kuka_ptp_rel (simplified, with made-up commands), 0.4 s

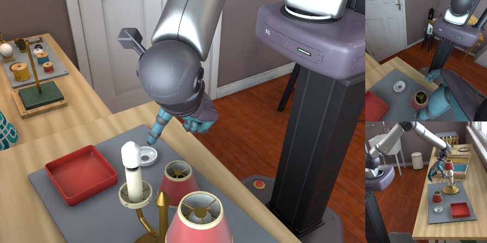R joints -15 54 16 78 156 -88 30, 489 107 203, 19 -36 -91, -95 -30 -8, 82, tips 15 -2 124, 24 95 126, 6 96 125, -10 40 66, -22 39 60. Torso joints 778. Base. Camera 732 566 608, -40 -69 -60, -87 50 0

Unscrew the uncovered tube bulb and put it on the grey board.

PTP_REL {A1 14.65, A2 4.04, A3 16.62, A4 -7.76, A5 3.76, A6 -3.51, A7 19.90}
